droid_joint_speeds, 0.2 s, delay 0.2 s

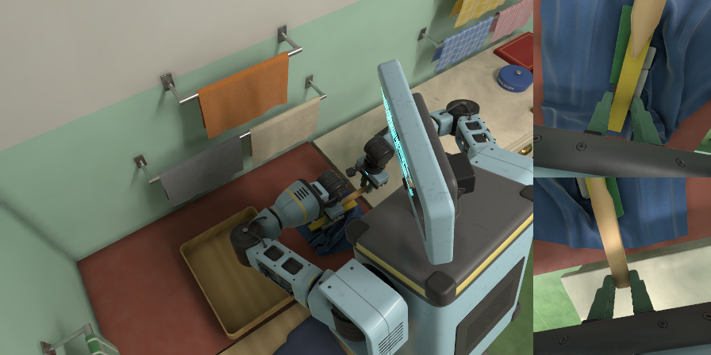R joints 89 48 -84 130 71 -91 -3, 354 -181 75, 0 0 -100, 99 -10 0, 21. L joints 92 15 -92 108 -110 89 -1, 368 3 42, 0 0 -100, -100 9 0, 27. Torso joints 444. Base. Camera -16 511 1220, 45 -32 -83, -61 -79 -3

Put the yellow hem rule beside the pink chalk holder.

[-0.01, -0.19, -0.01, -0.05, -0.02, -0.05, 0.12, 0.90, 0.06, 0.27, 0.13, 0.36, 0.13, 0.03, 0.04, 0.67, 0.000, 0.000, 0.000, 0.00]
